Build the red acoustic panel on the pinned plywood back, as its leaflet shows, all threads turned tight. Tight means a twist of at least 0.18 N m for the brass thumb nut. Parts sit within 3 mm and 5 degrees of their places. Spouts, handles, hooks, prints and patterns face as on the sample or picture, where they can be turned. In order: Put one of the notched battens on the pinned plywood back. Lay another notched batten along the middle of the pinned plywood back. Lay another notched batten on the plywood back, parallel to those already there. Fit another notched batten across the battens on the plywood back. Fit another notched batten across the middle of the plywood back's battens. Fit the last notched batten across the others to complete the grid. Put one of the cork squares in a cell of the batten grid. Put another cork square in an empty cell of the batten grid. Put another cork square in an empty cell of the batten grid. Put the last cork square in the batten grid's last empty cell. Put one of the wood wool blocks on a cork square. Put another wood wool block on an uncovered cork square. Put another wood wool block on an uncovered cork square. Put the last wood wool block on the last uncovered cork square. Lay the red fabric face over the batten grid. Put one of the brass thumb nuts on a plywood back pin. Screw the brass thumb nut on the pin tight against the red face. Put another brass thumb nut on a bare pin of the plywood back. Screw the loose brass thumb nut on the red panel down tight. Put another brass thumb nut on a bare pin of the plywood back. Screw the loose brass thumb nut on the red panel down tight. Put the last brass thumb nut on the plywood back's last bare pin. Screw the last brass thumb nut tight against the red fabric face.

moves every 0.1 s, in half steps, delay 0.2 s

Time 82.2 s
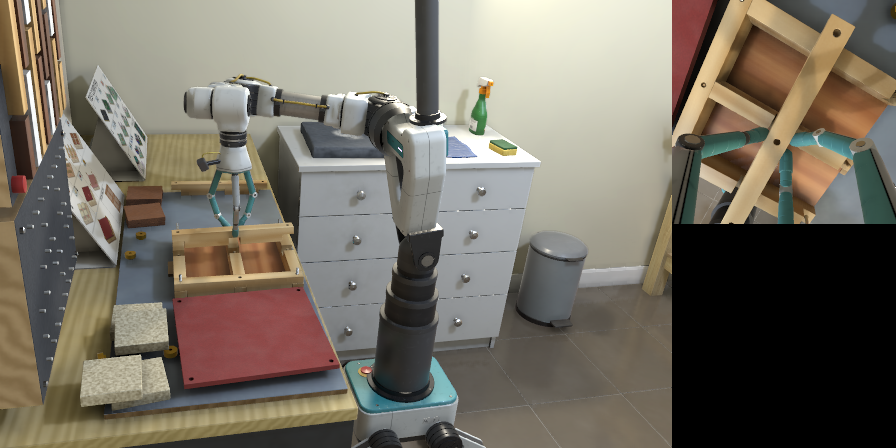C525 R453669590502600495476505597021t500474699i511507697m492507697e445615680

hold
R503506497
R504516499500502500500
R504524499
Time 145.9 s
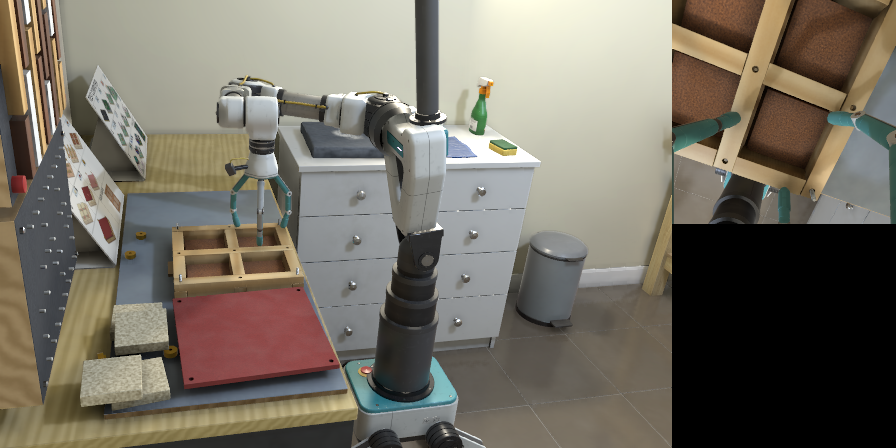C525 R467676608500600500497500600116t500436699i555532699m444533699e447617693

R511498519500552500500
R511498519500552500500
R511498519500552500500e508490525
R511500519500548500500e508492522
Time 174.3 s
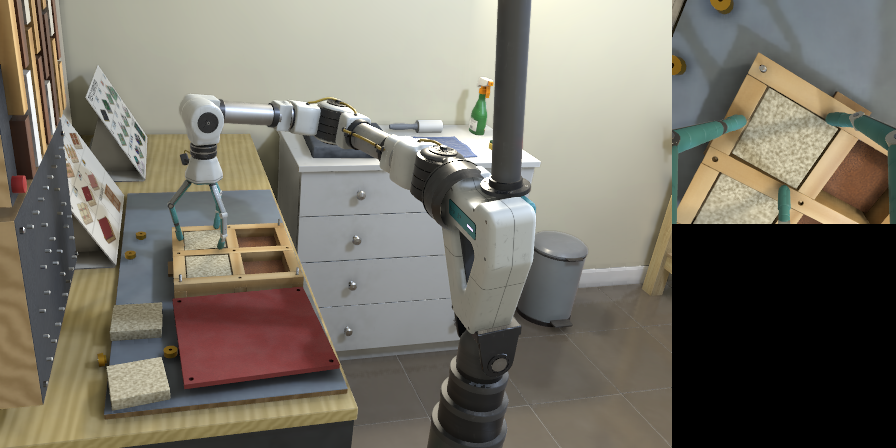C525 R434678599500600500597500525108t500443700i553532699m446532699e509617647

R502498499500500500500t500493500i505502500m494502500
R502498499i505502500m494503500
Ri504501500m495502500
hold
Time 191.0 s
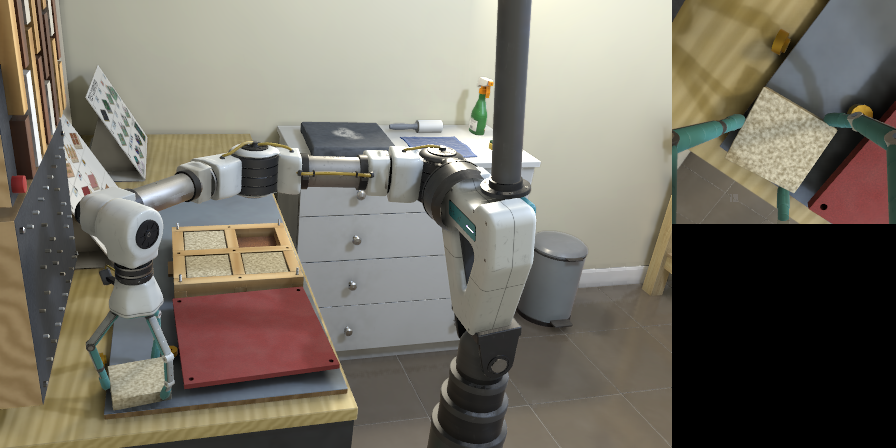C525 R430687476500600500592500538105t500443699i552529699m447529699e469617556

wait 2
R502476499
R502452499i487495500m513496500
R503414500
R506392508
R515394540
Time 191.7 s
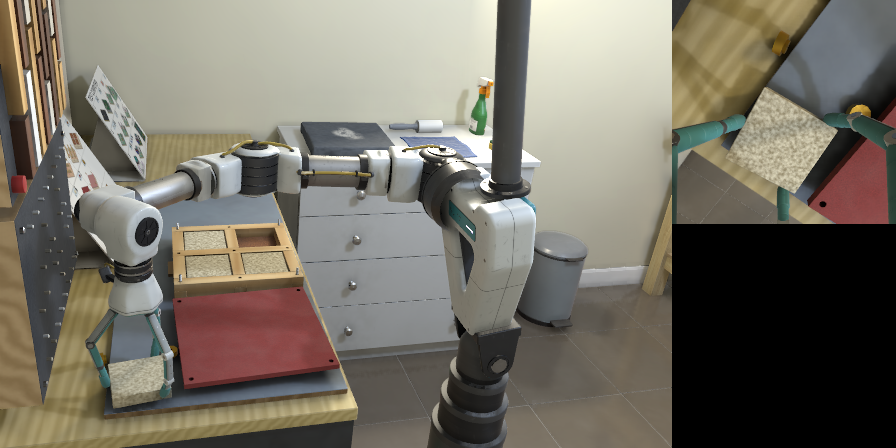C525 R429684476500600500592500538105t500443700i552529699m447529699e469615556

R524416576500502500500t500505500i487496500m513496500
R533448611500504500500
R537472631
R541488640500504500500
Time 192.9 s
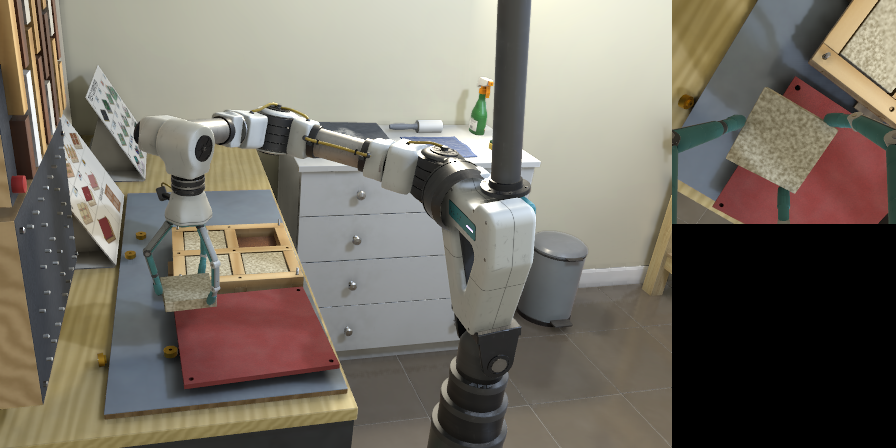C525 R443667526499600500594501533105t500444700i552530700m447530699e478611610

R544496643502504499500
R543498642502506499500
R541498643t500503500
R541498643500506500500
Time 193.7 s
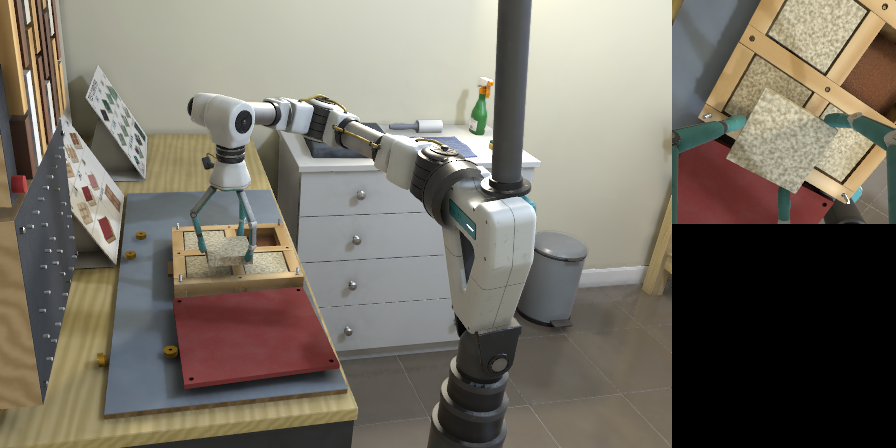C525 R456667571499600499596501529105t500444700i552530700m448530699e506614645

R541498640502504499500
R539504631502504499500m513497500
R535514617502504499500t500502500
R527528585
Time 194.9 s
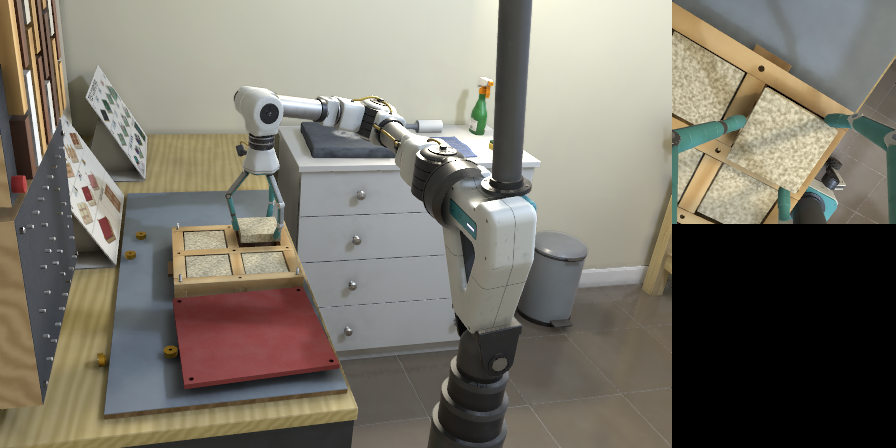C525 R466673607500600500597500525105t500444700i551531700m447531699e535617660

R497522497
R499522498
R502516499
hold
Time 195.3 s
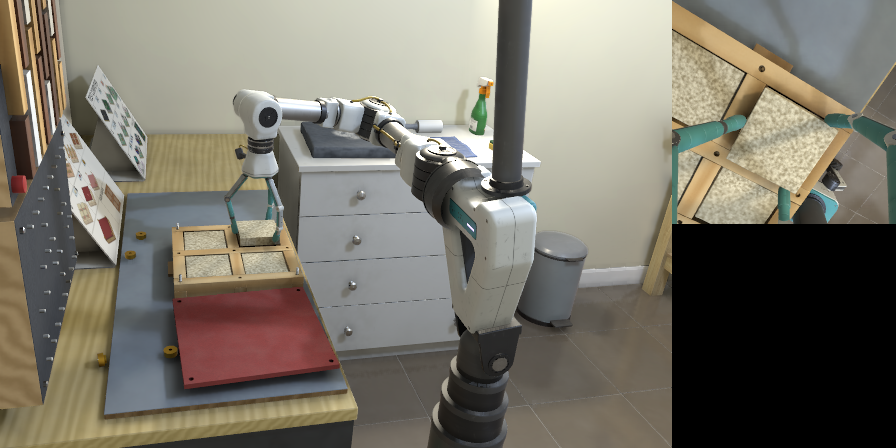C525 R466677607500600500597500525105t500444700i551531700m447531699e535618660

hold
hold
hold
R500500497i487497500
R497502497i490498500m510498500
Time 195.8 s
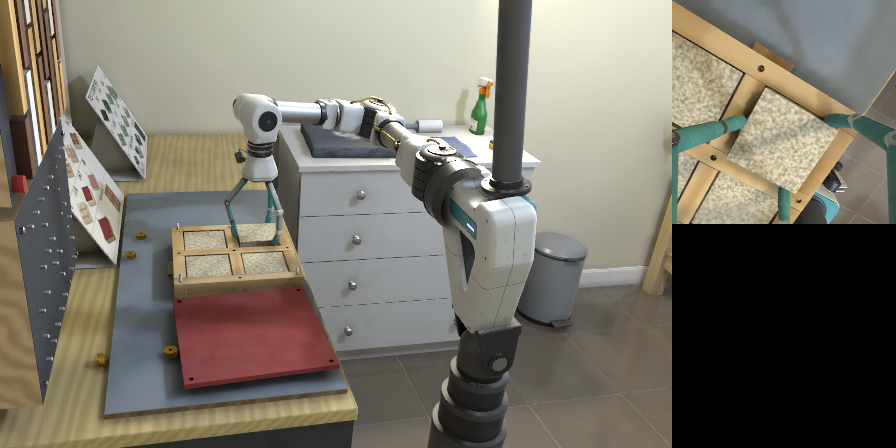C525 R466678607500600500597500525105t500444700i551531700m447531699e535618660

R497504497t500501500i497499500m503499500
Rt500499500i501500500m499500500
R499498498t500498500i501501500m499500500
R497498497t500499500i499500500
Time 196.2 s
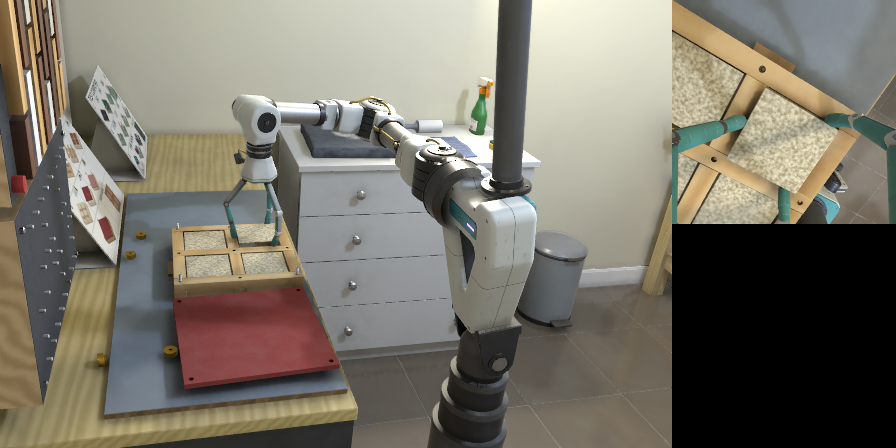C525 R465679607500600500597500525107t500443700i553531699m447531699e535618660

Rt500499500i500501500m499500500
Rt500496500i503502500m496502500
Rt500494500i504502500m495503500
hold
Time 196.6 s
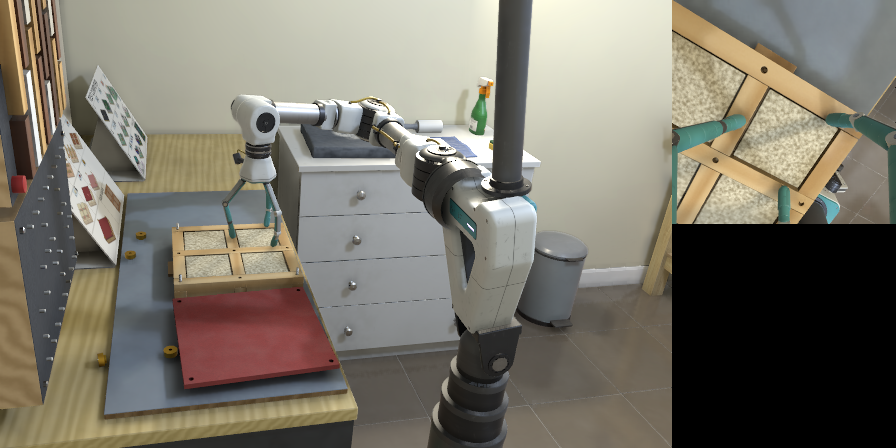C525 R464679607500600500597500525110t500441700i554532700m445532699e534618660

Rt500499500m497502500
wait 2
R502478499t500505500i495497500m505497500
R503454495t500511500i491494500m510494500
R508430475t500512500i490493500m511494500
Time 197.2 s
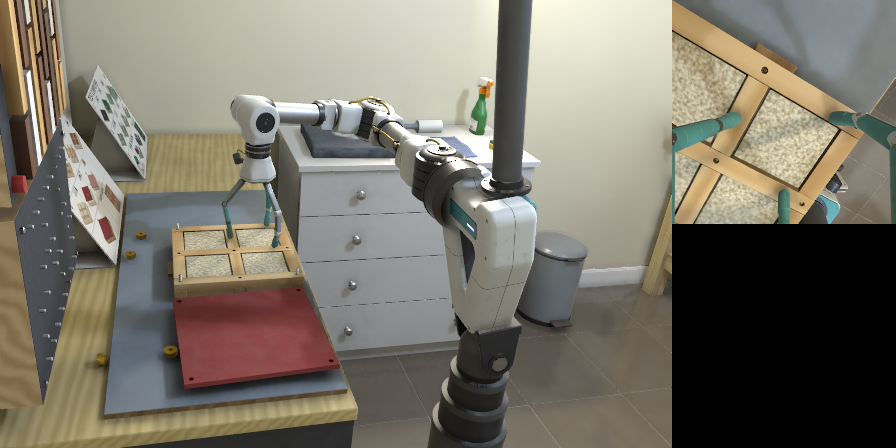C525 R464679607500600500597500525118t500438700i556533699m441534699e534618660

R516422450t500512500i490493500m511494500
R523438418t500512500i490494500m511494500
R529460398500500500500t500512500i489494500m510494500
R529482398t500512500i489494500m510494500
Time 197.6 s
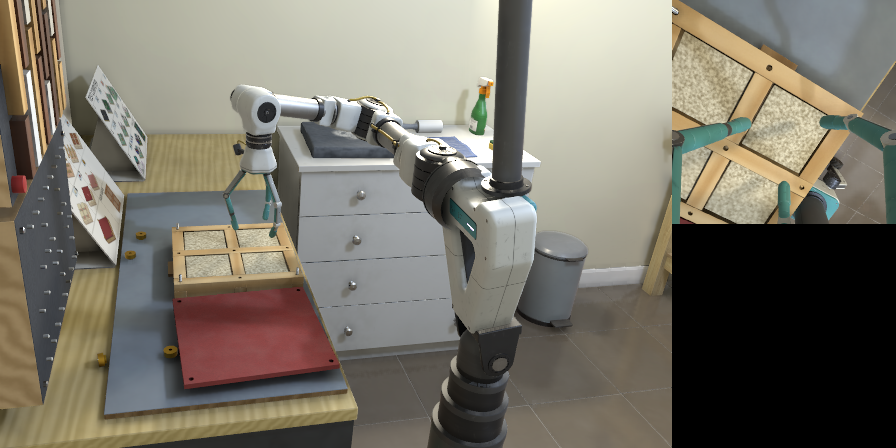C525 R465669603500600500597500525087t500453700i544525699m455526699e530617658

R526492413t500512500i490494500m510494500e458492481
R518496443t500512500i490494500m510494500
Rt500512500i490494500m510494500
Rt500505500i489494500m510494500
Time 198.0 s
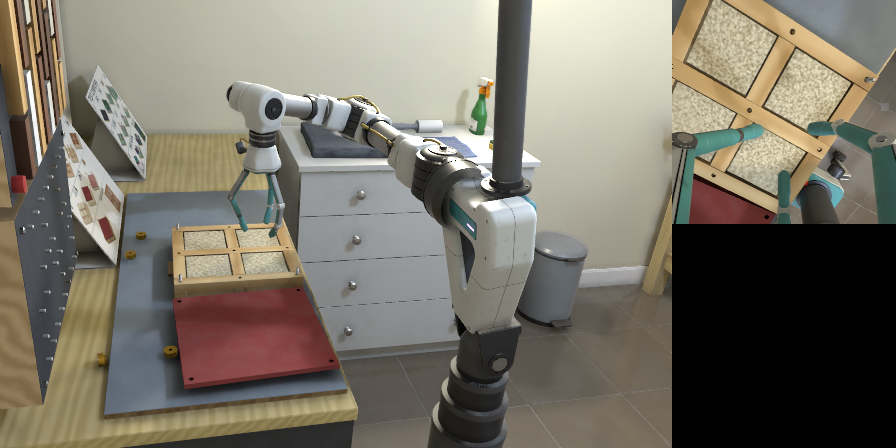C525 R469666588500600501597500525055t500470700i530517700m468518699e522616655

Rt500505500i491495500m510494500
Ri496498500m504498500
Ri498499500m504498500
Rt500504499i495497499m504497499
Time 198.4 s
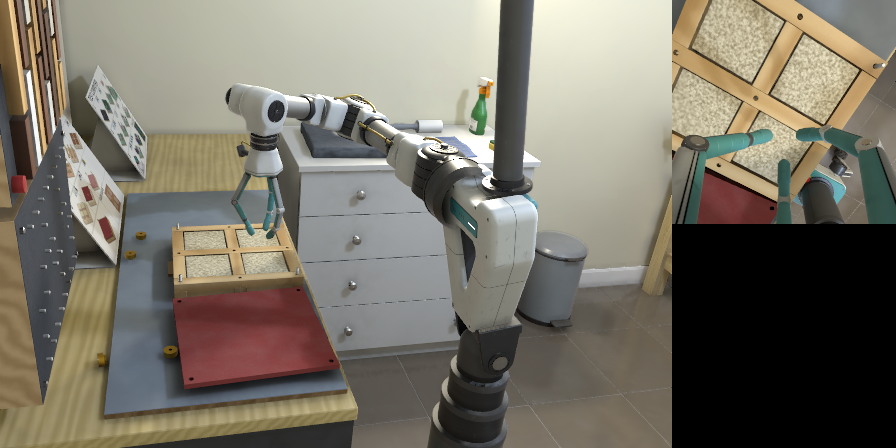C525 R470666586500600500597500525029t500480700i518510700m481511699e521615654

Rt500502500i498499500m501499500 B494499500
Rt500499500i501500500m501500500 B483497500
B470495501
Ri501501500 B459493501
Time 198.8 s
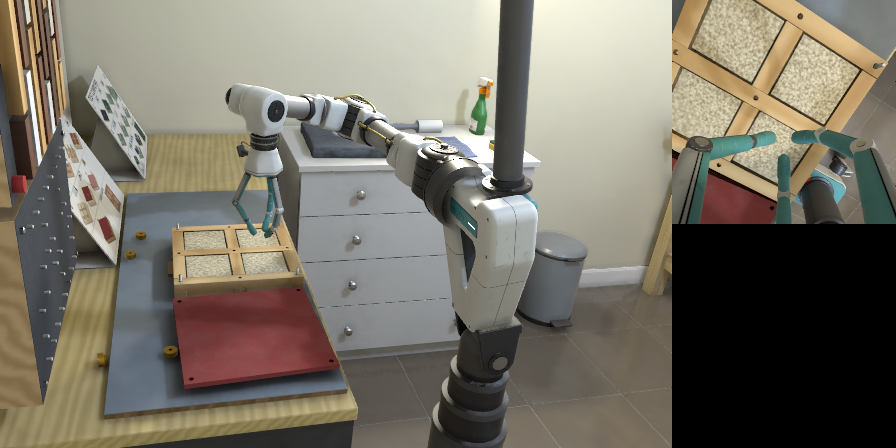C525 R470666586500600500597500525022t500483699i515508699m484509699e524615656

B450491501
B443489500
B437488500
B434488501
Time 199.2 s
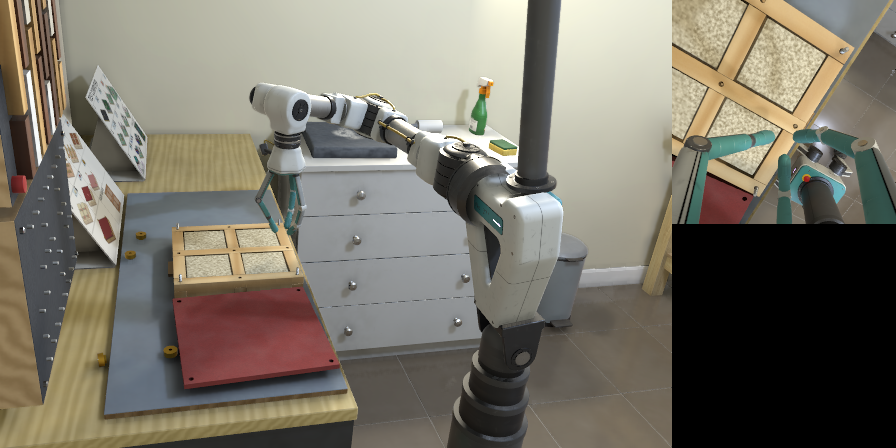C525 R487666594500600500597500525025t500481699i516510699m484510699e542615664

B433488501
B436489501
B440490501
B447491500
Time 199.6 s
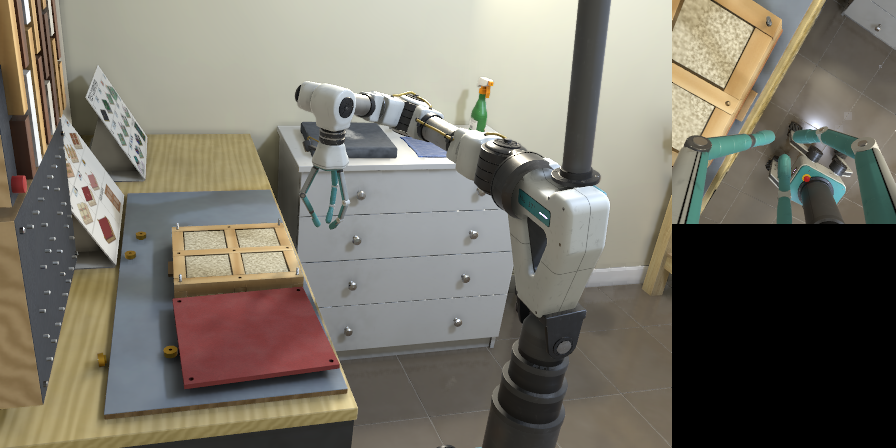C525 R513666606500600500597500525025t500481699i516510699m484510699e567615675

B456492500
B467494500
B478496500
hold
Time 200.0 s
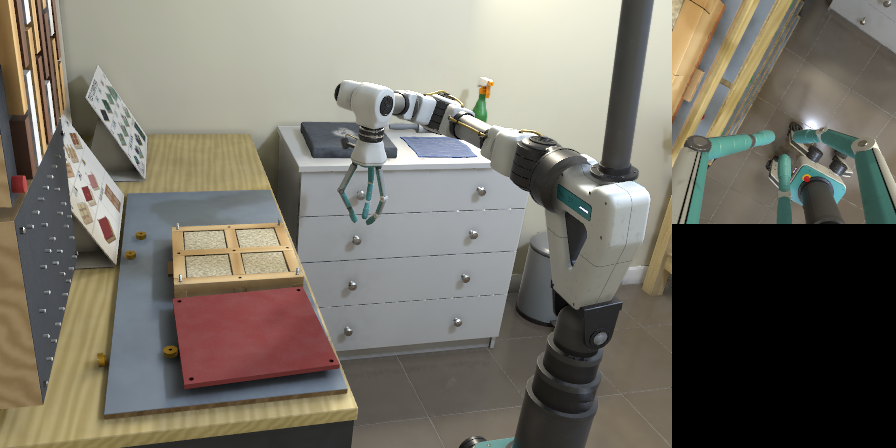C525 R532666614500600500597500526025t500481699i516510699m484510699e584615683

hold
hold
hold
hold
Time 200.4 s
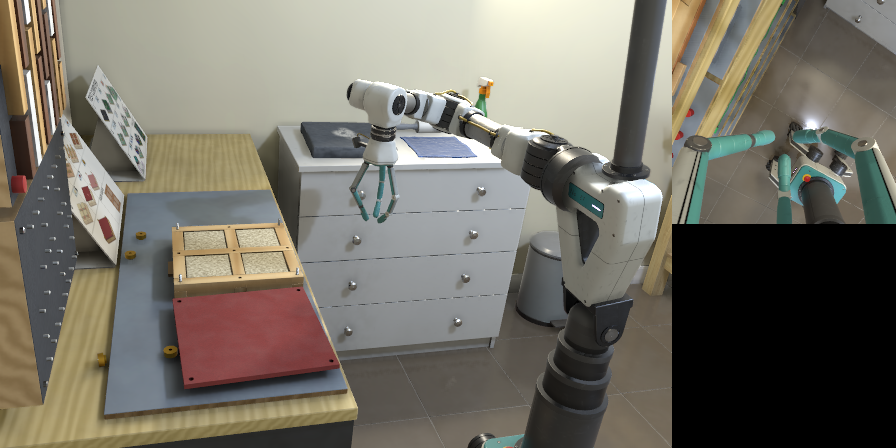C525 R535666615500600500597500526025t500481699i516510699m484510699e587615684

hold
hold
hold
R502498493498498501500
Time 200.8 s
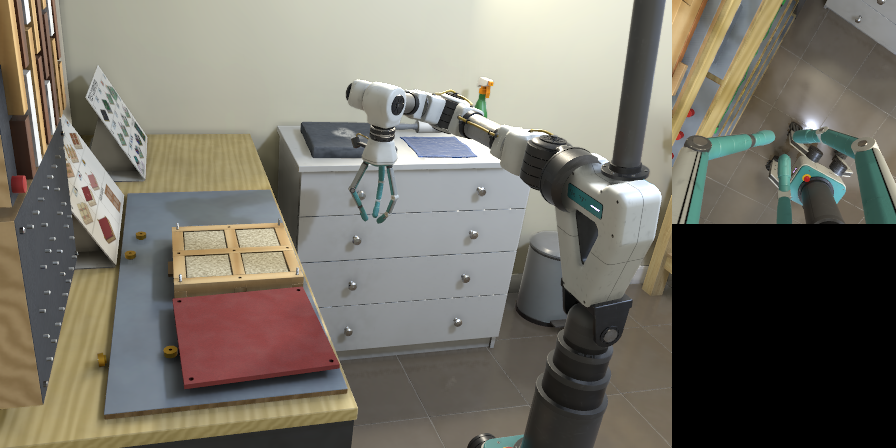C525 R536666615500600500597500526025t500481699i516510699m484510699e587615684

R499502483496494501500
R497506469491490502500
R494510453487484503500
R493514435483478504500
R492518418478474505500
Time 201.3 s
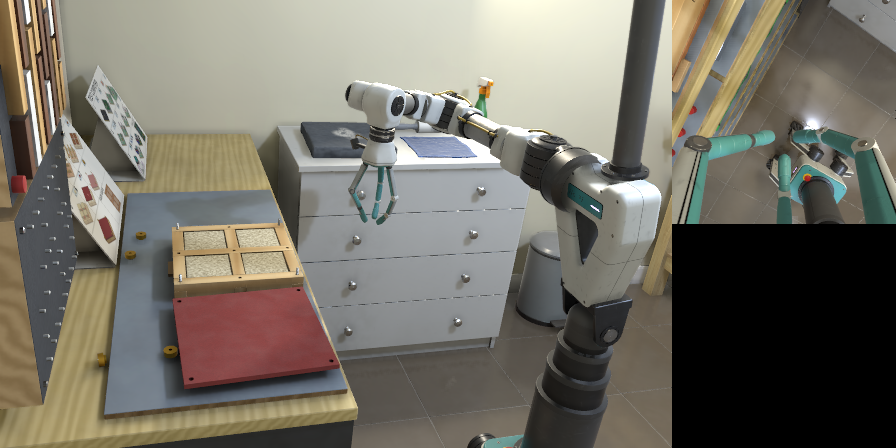C525 R535667613499600498596501529025t500481699i516510699m484510699e586616684

R493520401472468507500
R493520386466466510500
R496520370462462511500
R500516357458460512500e474512485
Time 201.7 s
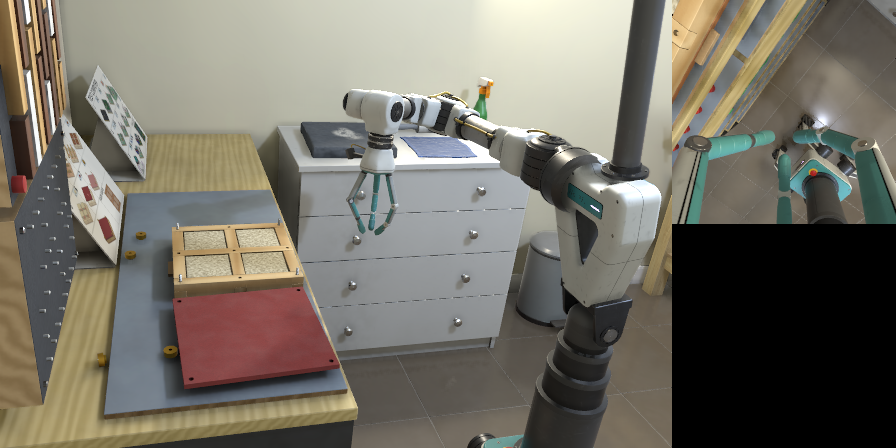C525 R533670600498599486591508541025t500481699i516510699m484510699e582617682

R504514343452458514500e473516483
R509506333448456515500e471516480
R516498325443458519500e469522476
R520488321439460520500e469526476
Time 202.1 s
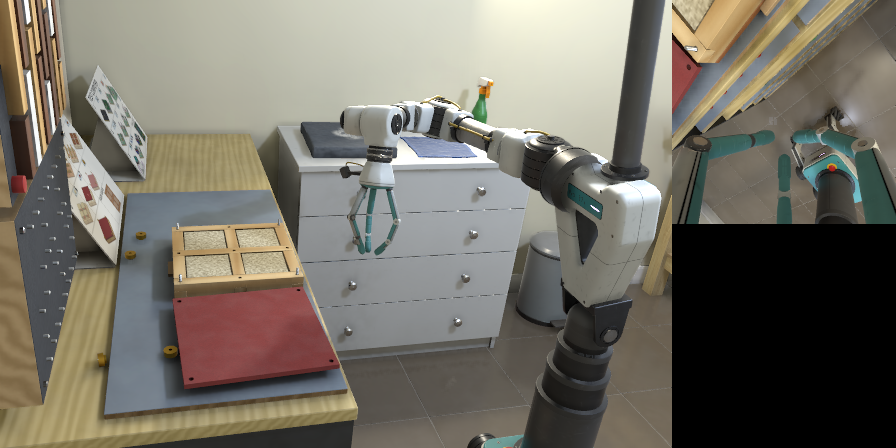C525 R532673576497593464579524556025t500481699i516510699m484510699e577619678

R525480318434464521500e468532474
R526470322431468524500e468536472
R524458326430474525500e468540472
R523446335428482526500e470542470
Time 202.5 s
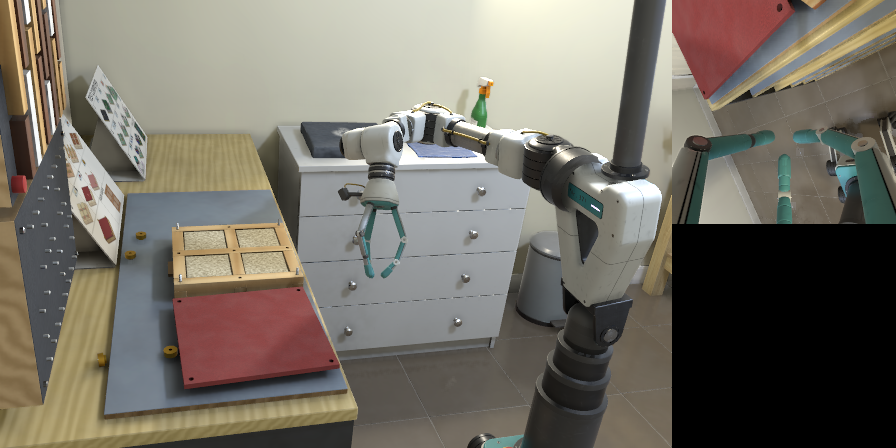C525 R535670547499577436562550560025t500481699i516510699m484510699e570623673

R518438344429490528500e469550466
R510436359429498528500e471554462
R500434375432508528500e474560462
R490436394437518527500e477564460
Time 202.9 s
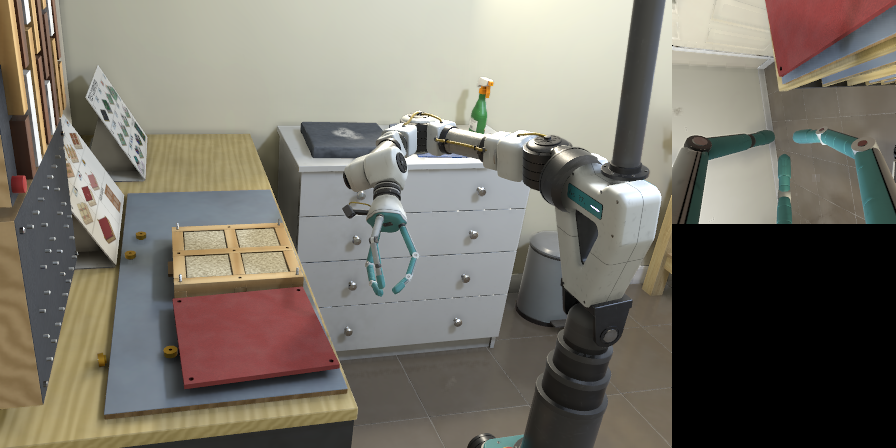C525 R538661520498549413548577543025t500481699i516510699m484510699e564629667

R479442413441526526500e481568459
R469450429447534524500e483572457
R461462447454542520500e486576455
R454476463463548518500m499500500e490580454
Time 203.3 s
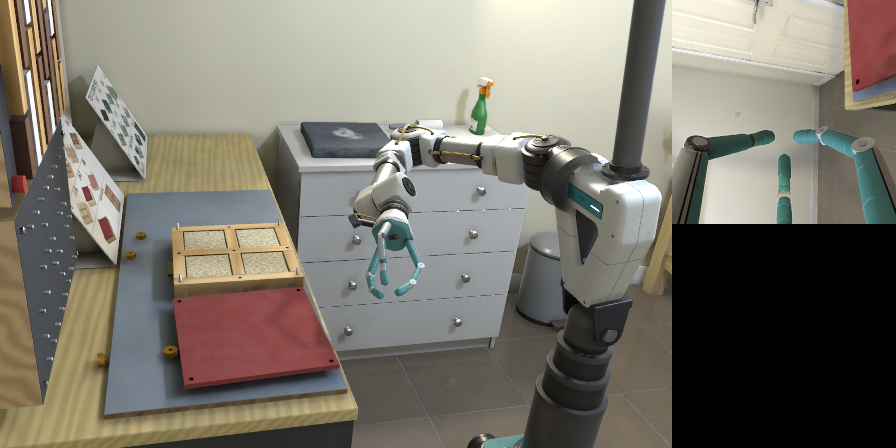C525 R535650503486517402537592511025t500481699i516510699m484510699e559637660

R451494481473554515500e493582454
R446512498482558513500e497578456
R448528512492560509500e500572456
R450542524499562506500e502568456
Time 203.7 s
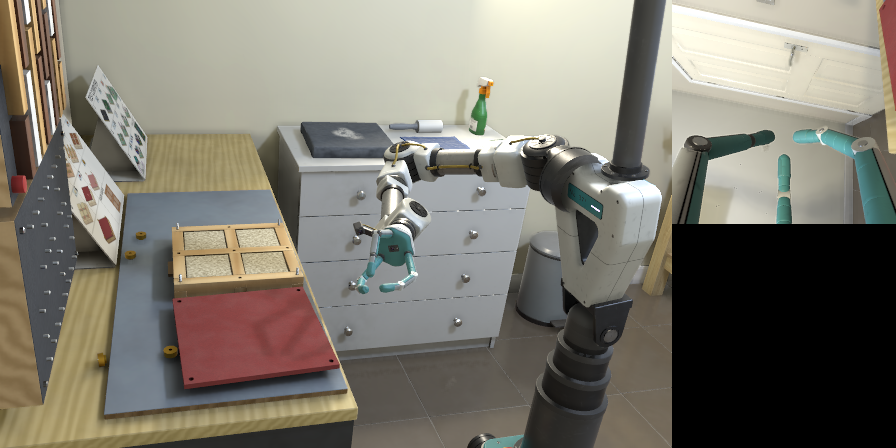C525 R526645498462496407528595485026t500481699i516510699m483510699e557648653

R457556533508560504500e504564458
R465568539514558501500e505562459
R475576545520554499500e508558462
R483580548525552495500e510554463
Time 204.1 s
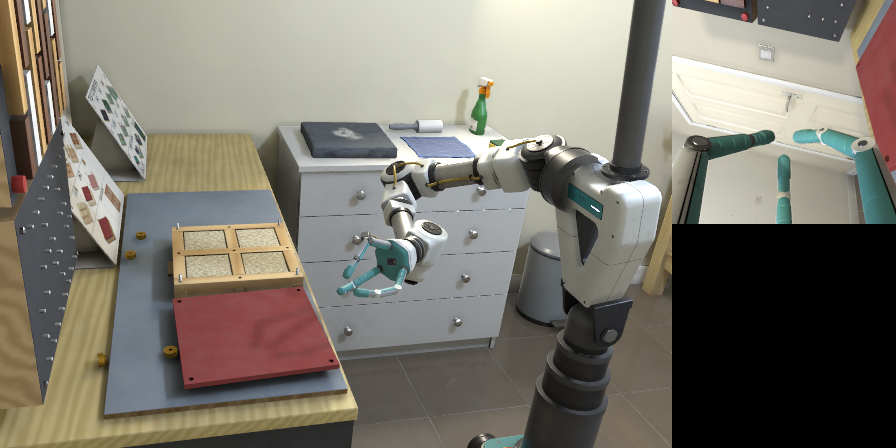C525 R516651503436494423519596477026t500481699i516510699m483510699e557658646

R493580550528548493500e512552464
R501578551529544491500
R507576552531538490500
R513570549531534490500
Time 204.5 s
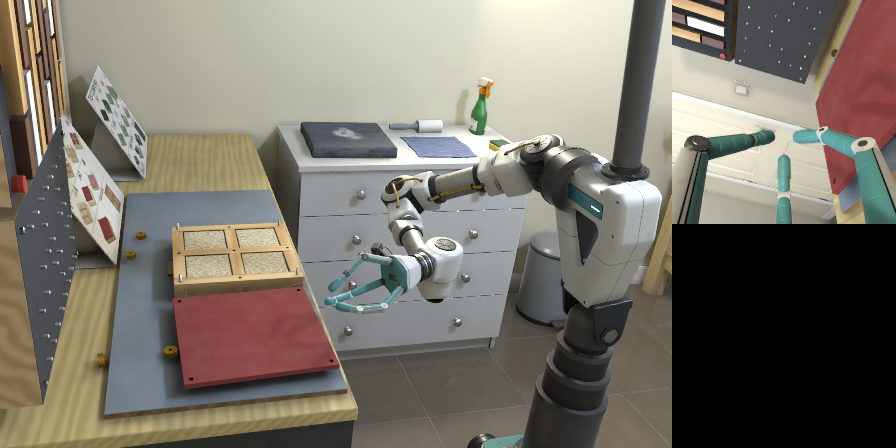C525 R512664512418504443516598485026t500481699i516510699m483510699e559666640

R516562544529528491500
R518556540528524493500
R518546534525520492500
R517536530520516493500
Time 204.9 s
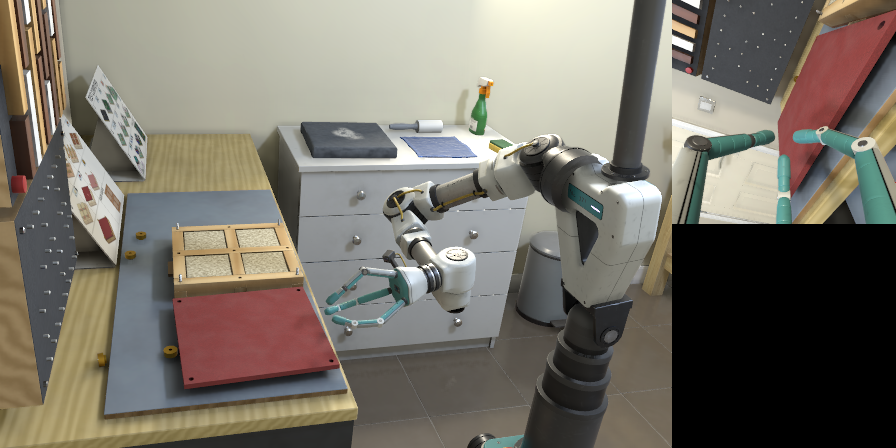C525 R513676520410517460519598497026t500481699i516510699m483510699e560672636

R515528521516512494500
R512518514510508497500
R506510508506506498500
hold
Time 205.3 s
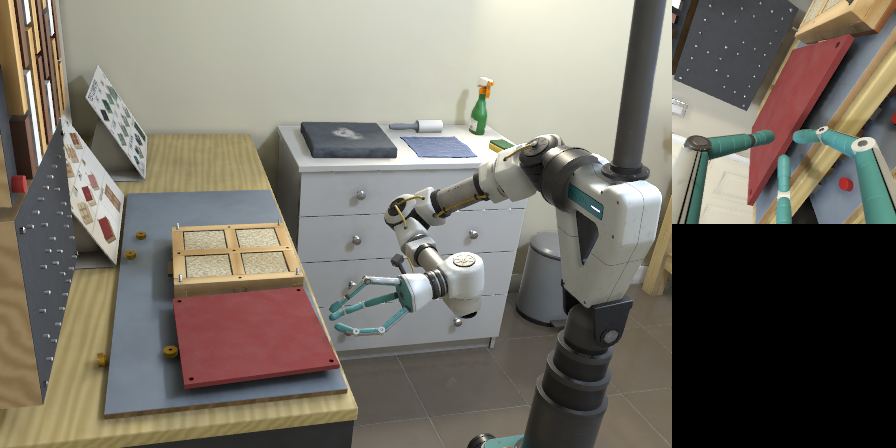C525 R515683526408524469523597506026t500481699i516510699m483510699e561674634

hold
hold
hold
R491506495
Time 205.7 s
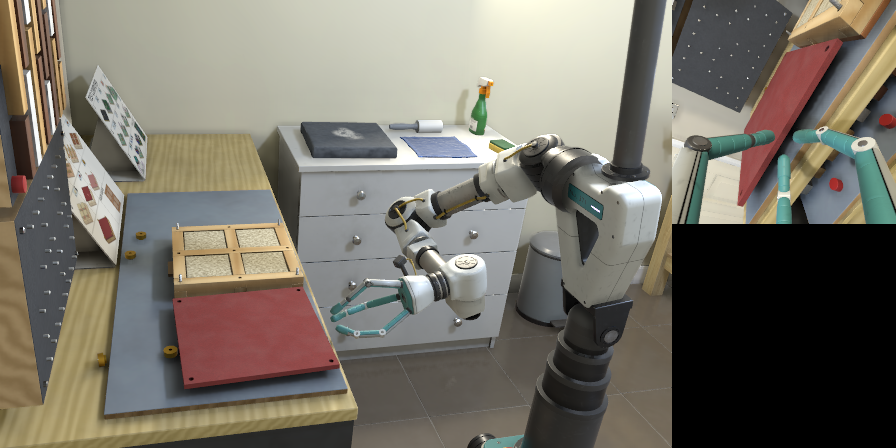C525 R515684527407525472524597507026t500481699i516510699m483510699e561675633

R481514490
R471518487
R467516486
R466510487
R466504487
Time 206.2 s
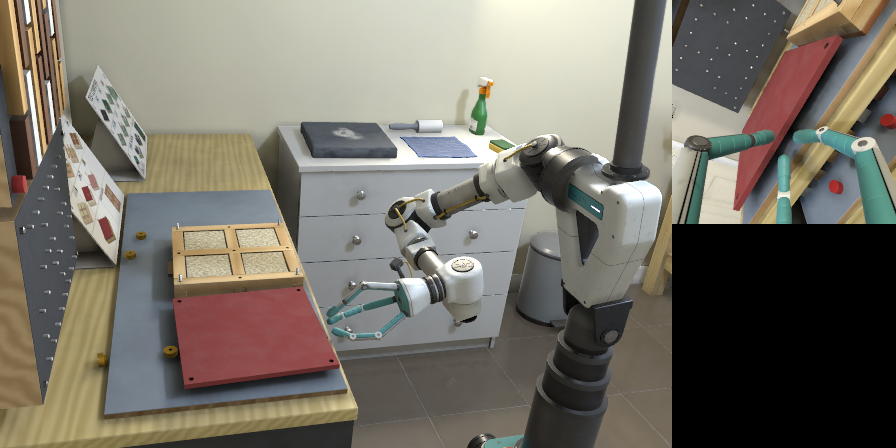C525 R512686526407525472524597507026t500481699i516510699m483510699e561675633

R466498487
R468496487
R478498492
hold
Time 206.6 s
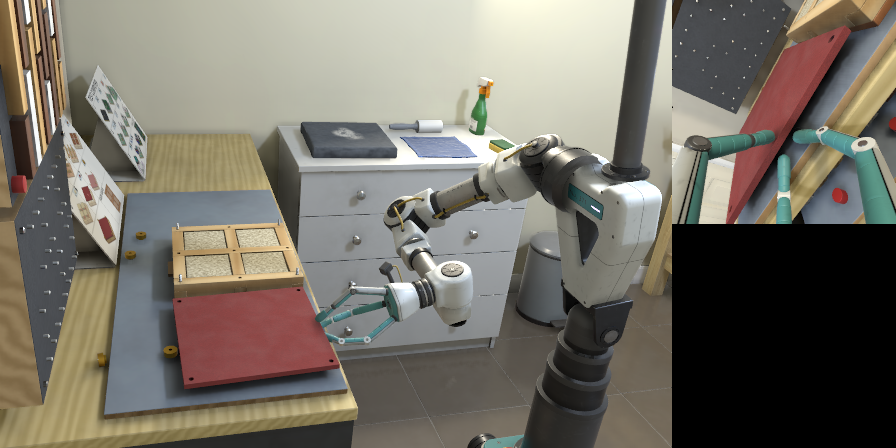C525 R506687524407525472524597507026t500481699i516510699m483510699e560674632

R497498497
Rt500503500i498499500m502499500
Rt500505500i497498500m504498500
Rt500505500i496499500
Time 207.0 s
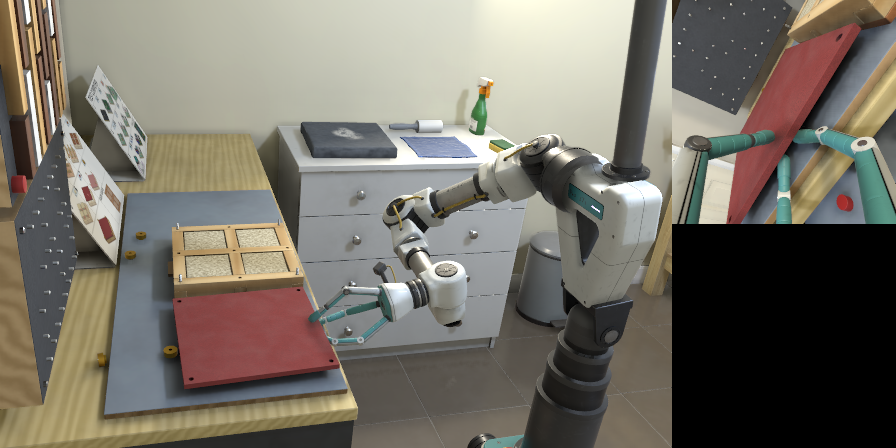C525 R504687523407525472524597507025t500481699i516509699m483510699e559673632

Rt500501500i496499500m504498500
Rt500499500i496498501m504498501
hold
Ri496498500m504497500
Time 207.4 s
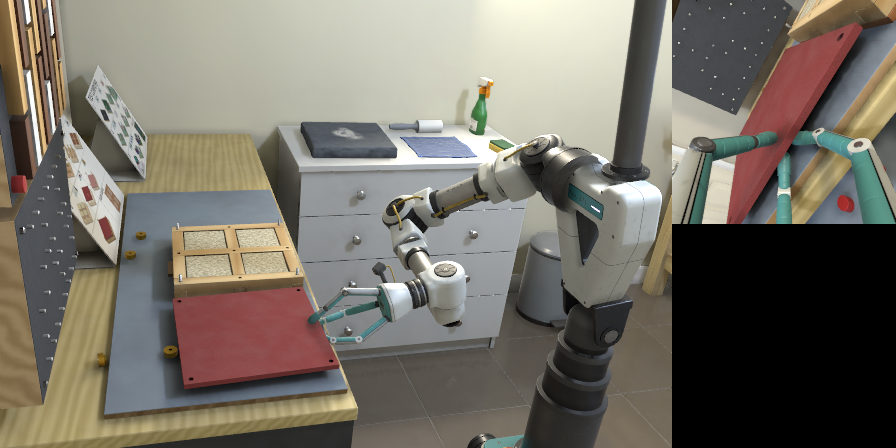C525 R504687523407525472524597507016t500484700i511507699m488507699e559673632

Ri495497500m505497500
Ri495497500m505497500
Ri495496500m505496500
Rt500508498i491494496m509494496
